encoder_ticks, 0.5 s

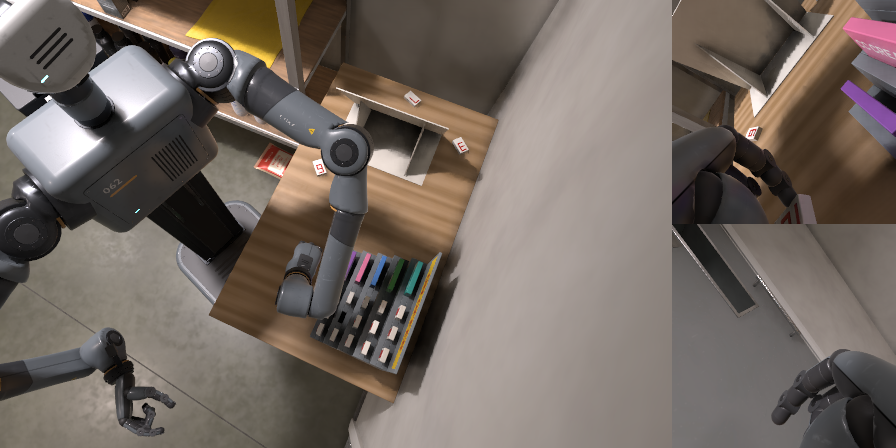R joints 41 83 -122 105 -62 -86 -122, 420 -368 116, 87 44 -21, 47 -87 14, 23, tips 16 19 123, 26 74 125, 6 44 75, -13 40 67. L joints 79 33 -106 81 -80 97 -10, 386 122 68, -27 -2 -96, 38 -92 -9, 13, tips 16 -26 123, 25 -67 124, 6 -44 64, -14 -42 56. Torso joints 780. Base. Camera 614 -1 1145, -21 22 -95, 72 69 0
2519,2994,661,3240,1340,1071,665,23,16,19,123,26,74,125,6,44,75,-13,40,67,2946,2429,837,2970,1134,3153,1929,13,16,-26,123,25,-67,124,6,-44,64,-14,-42,56,780,0,0,2048

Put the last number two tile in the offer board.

2520,2996,661,3243,1340,1072,664,24,16,19,123,25,74,125,6,44,74,-13,40,67,3064,2316,819,2943,1037,3167,2222,0,18,-33,122,25,-60,122,6,-45,64,-13,-42,57,778,0,0,2048
